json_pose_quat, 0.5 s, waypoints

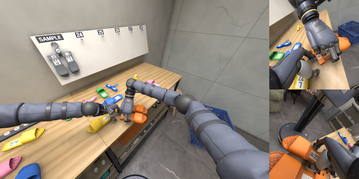R 483 -7 17, 1 6 -100, -95 30 1, 49, tips 16 13 124, 24 78 125, 6 77 125, -10 43 56, -22 42 51. L 488 70 17, -11 -25 -96, -91 42 0, 30, tips 15 -24 125, 23 -69 125, 6 -69 125, -10 -40 66, -21 -39 60. Base. Head -6 40. Camera 134 -9 543, 76 -8 -64, -10 -99 0
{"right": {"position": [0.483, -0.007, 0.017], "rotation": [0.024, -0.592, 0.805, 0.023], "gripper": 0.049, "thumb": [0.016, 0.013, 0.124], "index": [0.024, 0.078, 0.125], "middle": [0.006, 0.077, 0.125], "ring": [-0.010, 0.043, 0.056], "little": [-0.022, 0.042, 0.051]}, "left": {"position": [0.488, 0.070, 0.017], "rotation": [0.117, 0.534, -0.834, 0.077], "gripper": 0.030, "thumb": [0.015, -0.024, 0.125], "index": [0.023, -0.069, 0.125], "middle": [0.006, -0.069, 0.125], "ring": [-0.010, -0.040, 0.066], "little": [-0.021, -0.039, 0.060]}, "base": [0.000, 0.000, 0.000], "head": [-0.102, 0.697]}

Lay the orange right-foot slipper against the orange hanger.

{"right": {"position": [0.482, -0.007, 0.016], "gripper": 0.038, "thumb": [0.015, 0.021, 0.124], "index": [0.024, 0.073, 0.125], "middle": [0.006, 0.074, 0.125]}, "left": {"position": [0.487, 0.069, 0.016], "rotation": [0.119, 0.534, -0.834, 0.075], "thumb": [0.015, -0.024, 0.124], "index": [0.024, -0.069, 0.126], "middle": [0.006, -0.070, 0.126]}}
